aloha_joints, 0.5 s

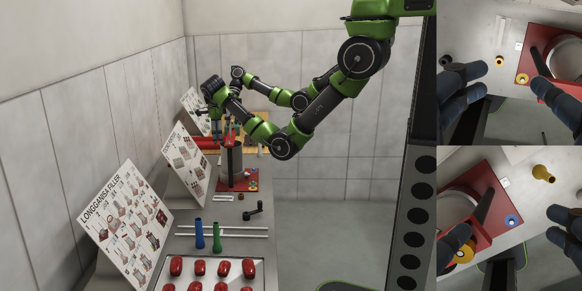R joints 7 41 71 42 -107 103, 695 -221 1039, 0 0 -100, -9 -100 0, 70, tips 0 -45 146, 12 43 147, -12 43 147. L joints -9 32 94 33 -101 138, 631 77 1075, -3 0 -100, 42 -91 -2, 40, tips 0 29 146, 12 -28 147, -12 -28 147. Torso joints 687. Base. Camera -4 1304 1567, 43 -83 -36, -90 -44 -5
[-0.152, 0.556, 1.645, 0.576, -1.757, 2.404, 0.32, 0.000, 0.029, 0.146, 0.012, -0.028, 0.147, -0.012, -0.028, 0.147, 0.116, 0.720, 1.232, 0.739, -1.872, 1.803, 0.56, 0.000, -0.045, 0.146, 0.012, 0.043, 0.147, -0.012, 0.043, 0.147, 0.687, 0.000, 0.000, 0.000]

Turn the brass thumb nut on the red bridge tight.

[-0.151, 0.556, 1.644, 0.577, -1.757, 2.403, 0.32, 0.000, 0.028, 0.146, 0.012, -0.028, 0.147, -0.012, -0.029, 0.147, 0.107, 0.619, 1.411, 0.755, -1.926, 1.865, 0.55, 0.000, -0.045, 0.146, 0.012, 0.043, 0.147, -0.012, 0.043, 0.147, 0.687, 0.000, 0.000, -0.001]
